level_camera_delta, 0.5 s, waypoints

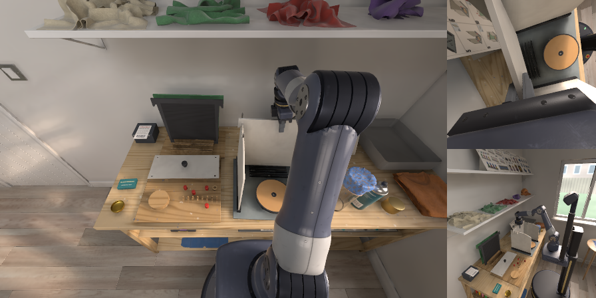R 246 493 550, 16 99 -1, -4 -1 -100, 8. Base. Head 0 49. Camera 786, 0 75 66, 100 0 0

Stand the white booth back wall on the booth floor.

R499509501500500500492 B500500500
